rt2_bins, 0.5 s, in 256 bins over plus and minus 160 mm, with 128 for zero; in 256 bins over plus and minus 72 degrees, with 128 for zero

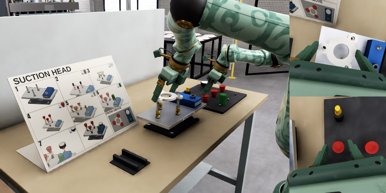R 493 -189 69, 42 5 -90, 11 -99 -1, 54. L 529 148 148, 41 -4 -91, -9 -100 0, 103. Base. Camera 75 951 482, 52 -78 -35, -83 -56 0

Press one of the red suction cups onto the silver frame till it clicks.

0 128 129 107 128 127 128 222 129 128 108 128 128 127 46 128 128 128
